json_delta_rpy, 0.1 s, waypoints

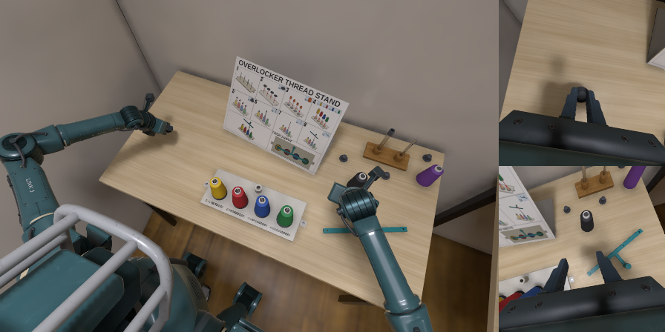R 527 -301 212, 46 0 -89, 0 -100 0, 53. L 551 406 74, 47 1 -88, 0 -100 0, 17. Base. Camera 181 -207 963, 37 24 -90, 46 -88 -5

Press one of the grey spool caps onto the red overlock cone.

{"right": {"position": {"x": 0.2, "y": 0.3, "z": 0.1}, "rotation": {"roll": -0.1, "pitch": -0.1, "yaw": 0.5}}, "left": {"position": {"x": -5.5, "y": -76.9, "z": 21.3}, "rotation": {"roll": 0.4, "pitch": 0.3, "yaw": 0.0}, "grip": 0.00}, "base": {"forward": -0.3, "left": 0.0, "turn_left": 0.0}}
